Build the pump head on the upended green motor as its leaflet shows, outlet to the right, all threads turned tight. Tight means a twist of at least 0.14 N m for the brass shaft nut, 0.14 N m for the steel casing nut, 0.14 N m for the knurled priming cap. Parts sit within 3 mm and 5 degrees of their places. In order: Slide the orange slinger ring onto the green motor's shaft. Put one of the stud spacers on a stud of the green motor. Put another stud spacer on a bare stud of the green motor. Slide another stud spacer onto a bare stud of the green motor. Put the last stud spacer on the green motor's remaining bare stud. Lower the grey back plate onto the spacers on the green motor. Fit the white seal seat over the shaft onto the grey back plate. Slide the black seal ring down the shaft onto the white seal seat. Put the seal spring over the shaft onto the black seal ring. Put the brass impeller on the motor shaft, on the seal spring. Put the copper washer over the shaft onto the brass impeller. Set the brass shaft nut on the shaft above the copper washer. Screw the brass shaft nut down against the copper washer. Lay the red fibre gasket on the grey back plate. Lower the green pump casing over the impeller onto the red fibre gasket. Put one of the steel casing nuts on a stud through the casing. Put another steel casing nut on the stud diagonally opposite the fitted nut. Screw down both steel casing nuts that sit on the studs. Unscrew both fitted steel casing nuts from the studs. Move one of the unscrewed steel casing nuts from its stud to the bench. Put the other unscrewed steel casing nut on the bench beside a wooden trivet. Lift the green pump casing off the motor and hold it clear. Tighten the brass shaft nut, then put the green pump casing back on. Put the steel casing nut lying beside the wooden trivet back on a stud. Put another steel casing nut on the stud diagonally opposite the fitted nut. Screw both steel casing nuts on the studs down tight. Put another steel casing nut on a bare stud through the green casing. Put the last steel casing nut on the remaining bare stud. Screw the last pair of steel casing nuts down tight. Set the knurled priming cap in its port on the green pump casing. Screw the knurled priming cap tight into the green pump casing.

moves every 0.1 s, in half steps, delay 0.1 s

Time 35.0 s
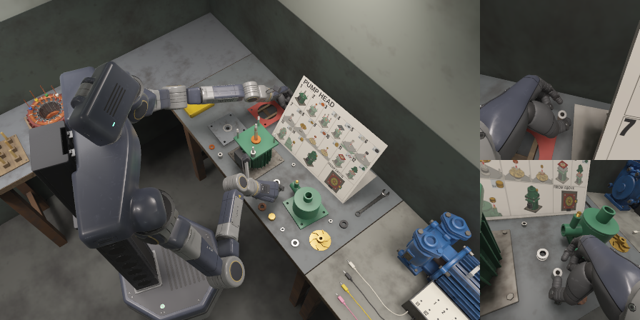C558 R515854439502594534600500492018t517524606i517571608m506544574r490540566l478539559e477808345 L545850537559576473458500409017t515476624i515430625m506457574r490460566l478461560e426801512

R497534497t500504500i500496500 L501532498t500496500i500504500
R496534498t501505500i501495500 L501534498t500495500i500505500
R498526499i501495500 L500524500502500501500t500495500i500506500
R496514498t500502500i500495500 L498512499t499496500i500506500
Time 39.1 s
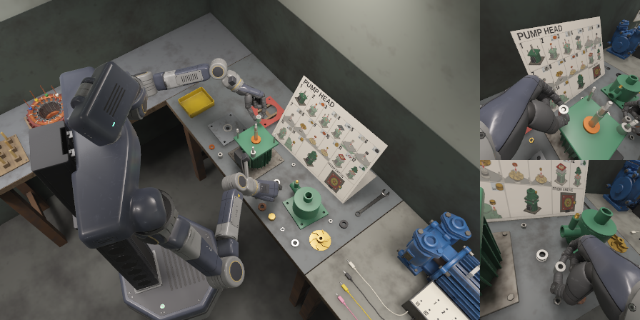C558 R515853439503594534600500491007t518531607i518561609m506545563r490542556l478542551e477808345 L507818499516577438403500474005t516468624i516440626m507455562r490457556l478458551e396795522

L498536499
L499522497
L499506497502500501500
hold
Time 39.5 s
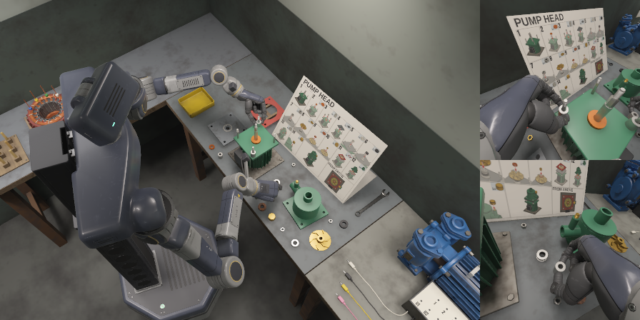C558 R515853439503594534600500491007t518531607i518561609m506545563r490542556l478542551e477808345 L507825499516577438403500474005t516468624i516440626m507455562r490457556l478458551e396798520

hold
R504472521500488500500 Lt502487496i502513496
R507444546500476500500 Lt500496499i500504499
R511426563500468500500e560456533 Lt500501500i500499500
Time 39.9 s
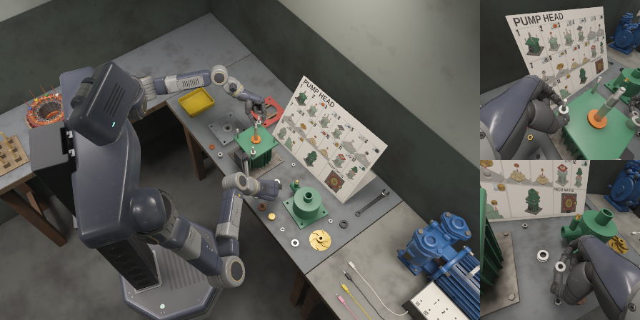C558 R516849442502594534600499497007t518531607i518561609m506545563r490542556l478542551e481805348 L507825499516578439403500474005t516468624i516440626m507455562r490457556l478458551e396798520

R511418569500464500500e567444538 L498496499t500502500i500498500
R512414572500462500500e563440541 L498476499t500503500i500497500
R513414570500462500500e555438544 L496454498t500504500i500496500
R513416570501462498500e548436546 L497438497t500506500i500493500m500501505r500502504l500502503
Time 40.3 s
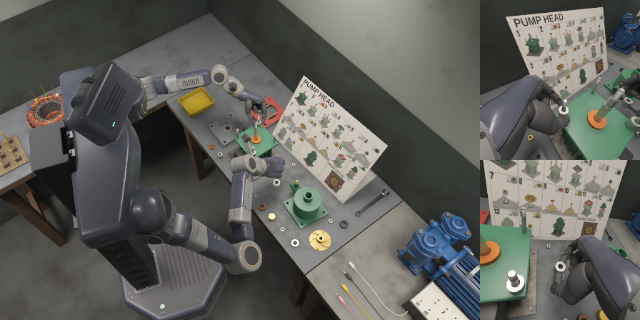C558 R517834455493594533598500520007t518531607i518561609m506545563r490542556l478542551e492796354 L507823499516577439403499474009t516471625i516437626m507455562r490457556l478458551e396797521

R513416570503462499500e541436549 L499434497m500501504l501503505
R511418569502464501500e535438553 L499444497i499496500m500502507r500502507l500501503
R510426565502466501500e526444552 L499458497m500500506r500500504l501502503
R507462546500476500500 L499476497m499500506r500500504l501502503
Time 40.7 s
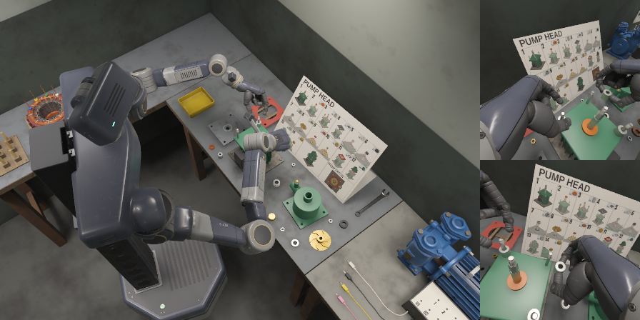C558 R520816471485594529588500547007t518531607i518561609m506545563r490542556l478542551e501782365 L507811499516578439404500474017t516476624i516430626m507457568r490459561l478460555e397791525

R504500521501488498500 Lm500500502l501501503
R500514504503496499500 Lm500500502r500500502
L498498495r500500502
Ll500500501
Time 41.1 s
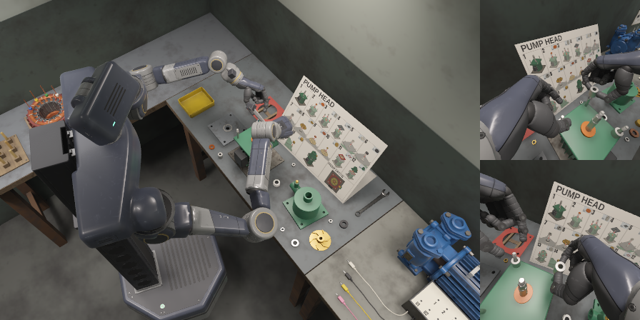C558 R521813478481594528582499557007t518531607i518561609m506545563r490542556l478542551e502778370 L507808499516577439403500474018t515477624i515430626m507457573r490459565l479462558e397790526

Lm500499501r500501501
Ll500499501
R502498496506500502500
R504500495509500504500
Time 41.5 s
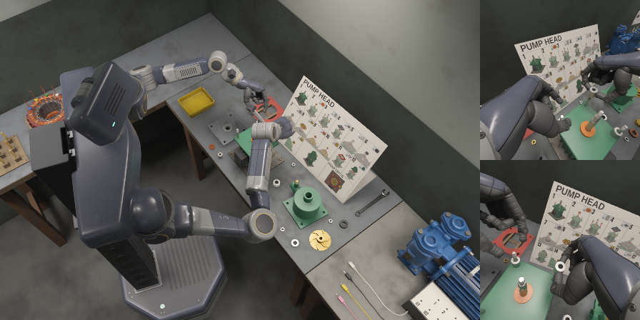C558 R521813478481594528582499557007t518531607i518561609m506545563r490542556l478542551e502778370 L507808499516577439403500474019t515477624i515430626m507456574r490460566l478461559e397790526

Rt501508496i501490494r500501500
R500502496
R499508497
R499516497
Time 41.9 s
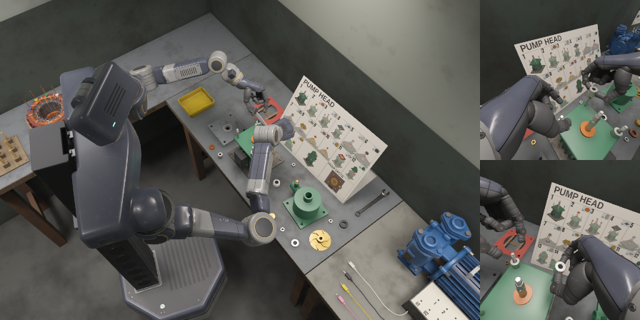C558 R522814478480593532582498557007t519531607i518561608m506545563r490543556l478542551e501781368 L507808499516577439403500474019t515477624i515430626m507456574r490460566l478461559e397790526

R499524497
R497532497
R497538497
R499542497e492514499 L499498497
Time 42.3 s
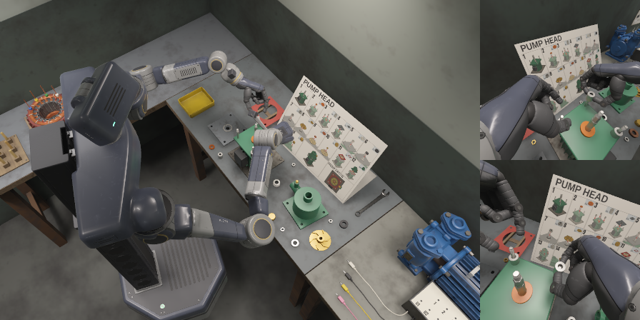C558 R521820478480593532582498557007t519531607i518561608m506545563r490543556l478542551e500783368 L507808499516577439403499474019t515477624i515430626m507456574r490460566l478461559e397790526

R499540497e494512500
R499536497e492514499
R499522497
hold
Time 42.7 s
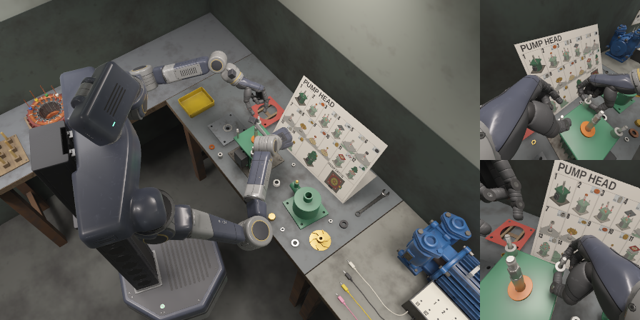C558 R522829478480593532582499557007t519531607i518561608m506545563r490543556l478542551e498786368 L507808499516577439403499474019t515477624i515430626m507456574r490460566l478461559e397790526

hold
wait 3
R499496497
hold
hold
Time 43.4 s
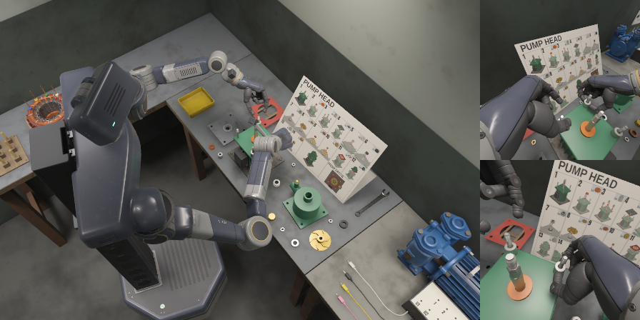C558 R522829478480593532582498557007t519531607i518561608m506545563r490543556l478542551e498787368 L507808499516577439403499474019t515477624i515430626m507456574r490460566l478461559e397790526

hold
Li500499500
Lt499508501i499490501
Lt499521502i499477501
Lt500530499i500471498
Lt500526497i501477496
